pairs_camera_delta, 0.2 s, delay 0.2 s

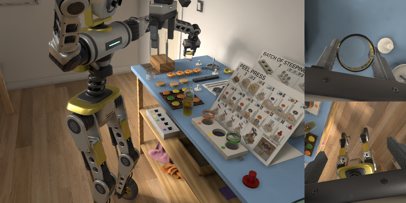R 37 -211 885, 0 87 49, -48 43 -76, 110. L 262 -340 1852, -8 61 79, 98 -10 19, 56. Base. Camera 716, 0 -87 -49

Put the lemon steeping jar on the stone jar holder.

R: position x=+0 y=+1 z=+0 | L: position x=+4 y=+1 z=-93 rotation rx=+0.5 ry=+7.4 rz=+4.3 grip=-10 | base forward=+0 left=+0 turn_left=+0.0
